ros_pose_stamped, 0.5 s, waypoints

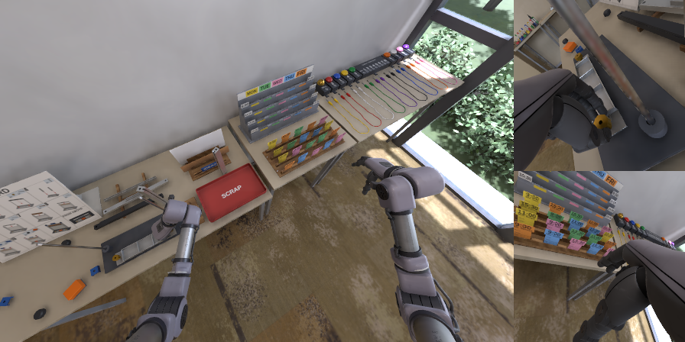R 501 -400 286, 0 0 -100, 100 0 0, 96, tips 15 -12 123, 26 105 124, 5 106 125, -16 106 122, -40 102 103. L 348 409 48, 0 0 -100, 48 -88 0, 18, tips 14 -31 124, 22 -64 125, 5 -64 125, -11 -40 64, -27 -38 58. Base. Head 0 63. Camera 224 0 885, 45 0 -89, 0 -100 0
right_pose: {position: {x: 0.5008, y: -0.3999, z: 0.2863}, orientation: {x: 0.707, y: 0.707, z: 0.000, w: 0.001}}
right_gripper: {position: 0.0960}
right_thumb: {thumb_x: 0.0150, thumb_y: -0.0121, thumb_z: 0.1231}
right_index: {index_x: 0.0259, index_y: 0.1054, index_z: 0.1244}
right_middle: {middle_x: 0.0050, middle_y: 0.1063, middle_z: 0.1253}
right_ring: {ring_x: -0.0161, ring_y: 0.1062, ring_z: 0.1217}
right_little: {little_x: -0.0397, little_y: 0.1020, little_z: 0.1032}
left_pose: {position: {x: 0.3479, y: 0.4089, z: 0.0480}, orientation: {x: -0.968, y: -0.249, z: -0.002, w: 0.001}}
left_gripper: {position: 0.0182}
left_thumb: {thumb_x: 0.0144, thumb_y: -0.0309, thumb_z: 0.1240}
left_index: {index_x: 0.0219, index_y: -0.0637, index_z: 0.1251}
left_middle: {middle_x: 0.0050, middle_y: -0.0645, middle_z: 0.1252}
left_ring: {ring_x: -0.0114, ring_y: -0.0403, ring_z: 0.0639}
left_little: {little_x: -0.0270, little_y: -0.0375, little_z: 0.0581}
base: {forward: 0.0000, left: 0.0000, turn_left: 0.000}
head: {pan: 0.000, tilt: 1.100}

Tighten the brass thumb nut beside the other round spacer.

right_pose: {position: {x: 0.5001, y: -0.3999, z: 0.2860}, orientation: {x: 0.707, y: 0.707, z: 0.000, w: 0.000}}
right_thumb: {thumb_x: 0.0150, thumb_y: -0.0120, thumb_z: 0.1231}
left_pose: {position: {x: 0.3463, y: 0.4094, z: 0.0474}, orientation: {x: -0.977, y: 0.215, z: 0.000, w: 0.000}}
left_gripper: {position: 0.0026}
left_thumb: {thumb_x: 0.0166, thumb_y: -0.0468, thumb_z: 0.1190}
left_index: {index_x: 0.0209, index_y: -0.0545, index_z: 0.1228}
left_middle: {middle_x: 0.0050, middle_y: -0.0555, middle_z: 0.1222}
left_ring: {ring_x: -0.0114, ring_y: -0.0413, ring_z: 0.0581}
left_little: {little_x: -0.0271, little_y: -0.0375, little_z: 0.0546}
base: {forward: -0.0001, left: 0.0000, turn_left: 0.000}
